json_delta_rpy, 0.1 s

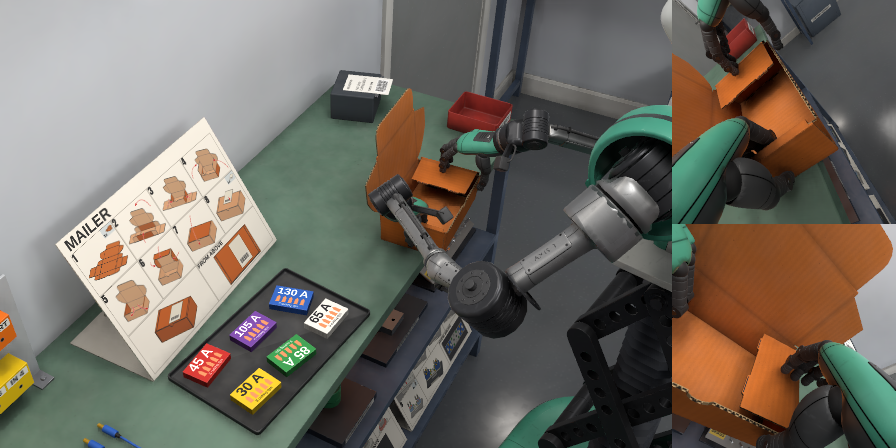R 462 -38 954, 21 -7 -98, 97 14 19, 73, tips 15 3 125, 21 91 125, 4 91 125, -12 92 122, -28 93 108. L 452 159 904, 2 0 -100, -26 97 0, 3, tips 15 -47 122, 21 -65 124, 4 -66 123, -12 -66 121, -28 -66 109. Base. Camera -252 1230 2043, 49 -58 -65, -77 -64 -1

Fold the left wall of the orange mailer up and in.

{"right": {"position": {"x": 2.2, "y": 0.7, "z": 1.9}, "rotation": {"roll": 0.1, "pitch": -0.2, "yaw": -0.5}, "grip": 0.80, "thumb": {"thumb_x": 0.6, "thumb_y": -5.5, "thumb_z": 0.3}, "index": {"index_x": 0.1, "index_y": 4.9, "index_z": 0.0}, "middle": {"middle_x": 0.3, "middle_y": 6.8, "middle_z": 0.9}, "ring": {"ring_x": 0.0, "ring_y": 4.8, "ring_z": 0.0}, "little": {"little_x": -0.1, "little_y": 3.7, "little_z": -2.3}}, "left": {"position": {"x": 2.4, "y": 1.8, "z": 4.5}, "rotation": {"roll": -0.1, "pitch": 0.2, "yaw": -0.2}, "grip": 0.00}}
